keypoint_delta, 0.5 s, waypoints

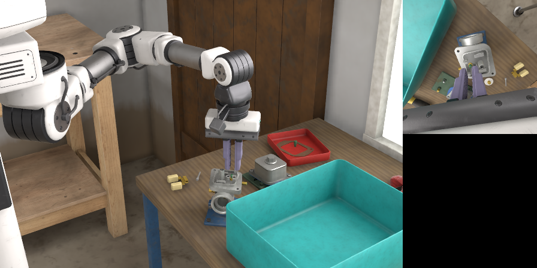R 52 624 1041, 0 100 1, -98 0 19, 10. Base. Camera 758, -1 47 88, 100 3 0

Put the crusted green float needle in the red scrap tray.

R501519501497501497497500497 B500500500
